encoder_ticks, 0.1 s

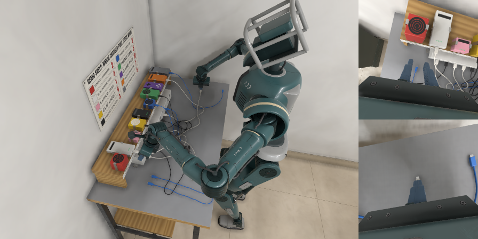R joints 50 71 -78 108 49 -84 130, 377 -441 43, 4 -42 -91, -100 -8 0, 0. L joints 81 64 -84 104 68 -70 44, 534 322 204, 43 0 -90, 0 -100 0, 28. Torso joints 426. Base. Camera 218 894 1060, 17 -69 -71, -97 -23 -1
2613,2856,1155,3273,2601,1096,3523,0,2967,2778,1094,3234,2827,1255,2543,28,426,0,0,2048

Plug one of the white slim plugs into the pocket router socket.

2606,2851,1152,3265,2595,1104,3527,29,2967,2778,1094,3234,2827,1255,2543,28,426,0,0,2048
